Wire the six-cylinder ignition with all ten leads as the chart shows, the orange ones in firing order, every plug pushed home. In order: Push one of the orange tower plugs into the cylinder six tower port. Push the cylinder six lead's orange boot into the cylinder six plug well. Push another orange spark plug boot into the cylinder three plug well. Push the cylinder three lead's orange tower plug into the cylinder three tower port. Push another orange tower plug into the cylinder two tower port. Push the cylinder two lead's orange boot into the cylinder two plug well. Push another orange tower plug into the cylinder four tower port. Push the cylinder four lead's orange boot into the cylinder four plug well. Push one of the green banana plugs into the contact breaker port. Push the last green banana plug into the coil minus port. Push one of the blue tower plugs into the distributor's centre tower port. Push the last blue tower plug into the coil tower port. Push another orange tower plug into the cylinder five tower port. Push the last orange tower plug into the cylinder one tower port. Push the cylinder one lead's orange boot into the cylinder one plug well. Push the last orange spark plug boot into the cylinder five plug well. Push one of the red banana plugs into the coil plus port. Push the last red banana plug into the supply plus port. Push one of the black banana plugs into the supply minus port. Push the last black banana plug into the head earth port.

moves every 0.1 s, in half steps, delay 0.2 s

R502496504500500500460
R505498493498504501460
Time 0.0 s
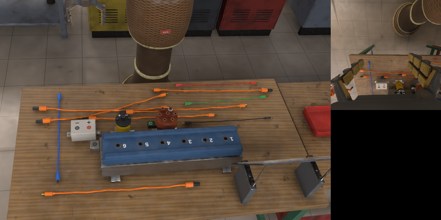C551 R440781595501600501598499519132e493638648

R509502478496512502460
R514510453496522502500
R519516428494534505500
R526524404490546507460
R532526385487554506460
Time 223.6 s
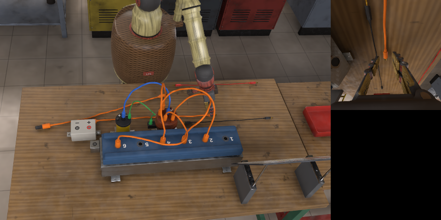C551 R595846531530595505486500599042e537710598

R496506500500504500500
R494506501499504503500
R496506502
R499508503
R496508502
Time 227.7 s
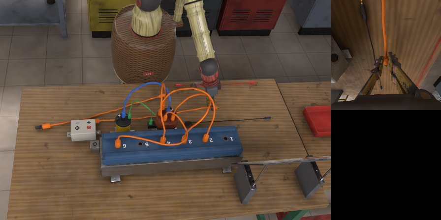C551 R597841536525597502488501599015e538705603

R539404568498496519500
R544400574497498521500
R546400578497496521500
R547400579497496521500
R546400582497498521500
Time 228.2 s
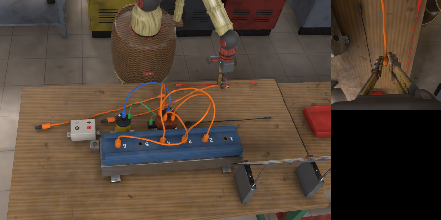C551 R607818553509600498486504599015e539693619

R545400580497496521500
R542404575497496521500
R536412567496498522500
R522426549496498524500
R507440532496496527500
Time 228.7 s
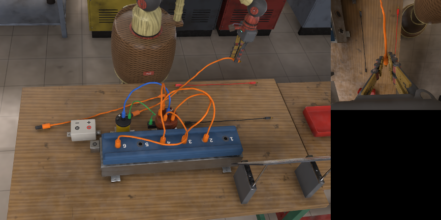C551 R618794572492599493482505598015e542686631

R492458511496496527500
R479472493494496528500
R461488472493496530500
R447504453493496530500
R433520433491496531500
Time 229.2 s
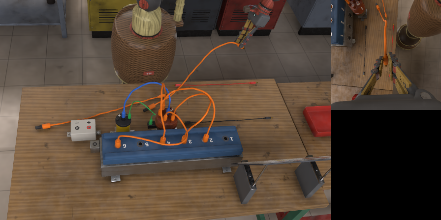C551 R621777580467594486477506597015e550686632

R421532419492494533500
R415540411490494534500
R413542407490494534500
R412542405490494534500
R410542406489494532500
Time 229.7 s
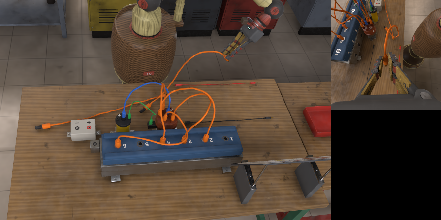C551 R605783563445581480472505596015e557691624

R410542406489494532500
R411542408490494534500
R415542411492494533500
R419542415490492530500
R424538424490494525500
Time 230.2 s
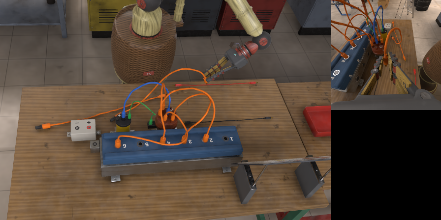C551 R580796534423557471466503594015e562701610

R429536435493494521500
R437532446496496518500
R446528455496496515500
R456524466496496511500
R465520475497498508500
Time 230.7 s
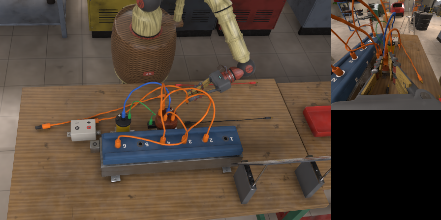C551 R563805516414537465462501593015e564713596

R475514486
R480510492
R485504496500498500500
R489502501
Re497522499
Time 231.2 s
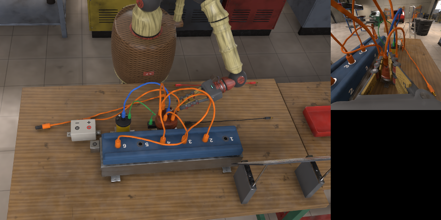C551 R553812507412530463461500592015e563718591

R498498501
hold
hold
hold
hold
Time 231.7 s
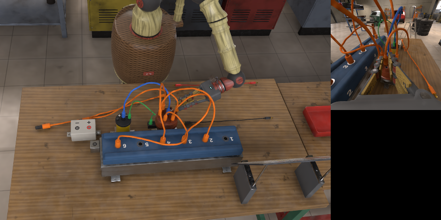C551 R552812507412530462460500592015e562719591

hold
R497498504499500503500
R497500504
R497504504500500504500
R499504503501500506500
R496504502
R496502500
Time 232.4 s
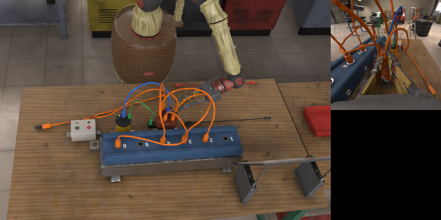C551 R552813507412528462461499592015e563720590

R494502501
R494504501
R496504500
R498506501
R499506503
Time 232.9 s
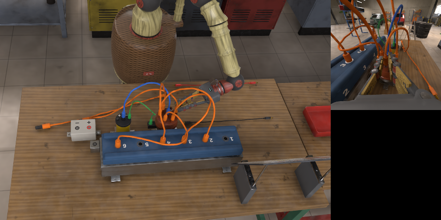C551 R552815507411527462461498592015e563722589

R499508503
R499510503500500500500
R497510504
R496510502
R496512502
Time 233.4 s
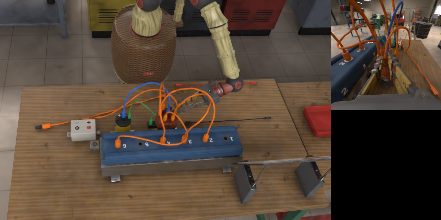C551 R552817507411526462461498592015e564724589

R496512502
R496514502
R496512502
R496510502
R496512502
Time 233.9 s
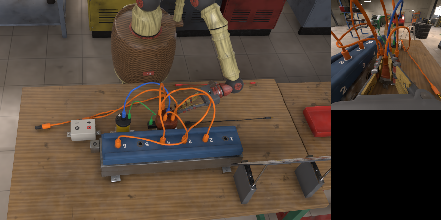C551 R552819507411525462461498592015e565726588

R496514502
R496516502
R496518502
R498498501501500497500
hold
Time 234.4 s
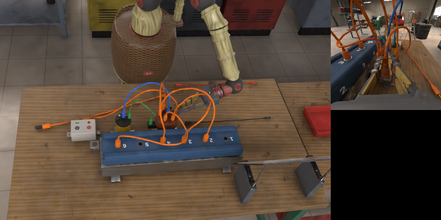C551 R552819507411524462461499592015e565727587

hold
hold
hold
hold
R497496504501498497500
hold
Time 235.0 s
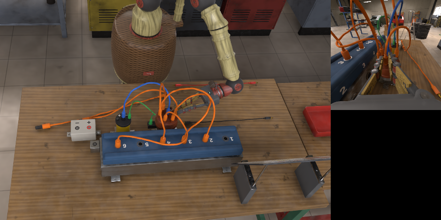C551 R552819507410524463461498592015e565726588

R497494504
hold
hold
R499494503502500499510
R499494503502500499508
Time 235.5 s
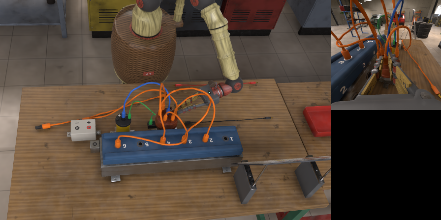C551 R552819507411526462460498592015e564725588

hold
hold
hold
hold
hold
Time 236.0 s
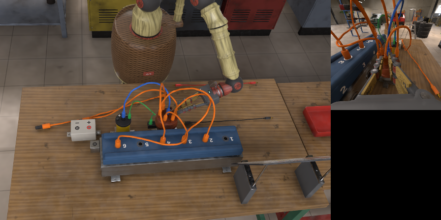C551 R552819507411526462460498592017e564724589

R496500500
hold
hold
hold
hold
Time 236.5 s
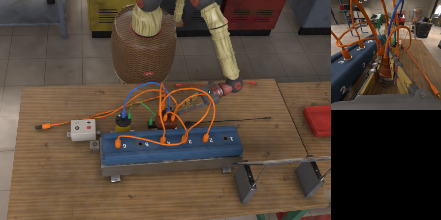C551 R552819507411526462460498592023e564724588

R502494504
R505492506
R514490511499500498500
R526488516500500496500
R535490529504500487519
R539496547512502474500
R530506563517502458500
